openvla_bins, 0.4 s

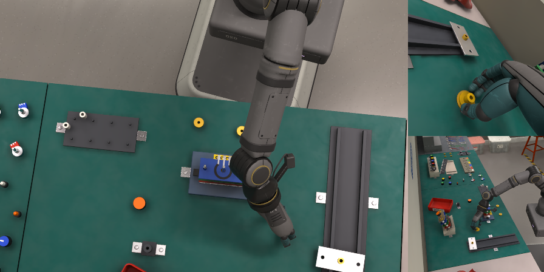R 164 187 1315, 12 23 97, 41 88 -26, 22, tips 13 22 104, 18 57 105, 4 57 105. Base. Camera 1344, -1 -21 -98

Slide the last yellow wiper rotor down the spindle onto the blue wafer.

128 128 128 128 128 128 55 128 131 128 128 126 128 128 125 128 128 128 128
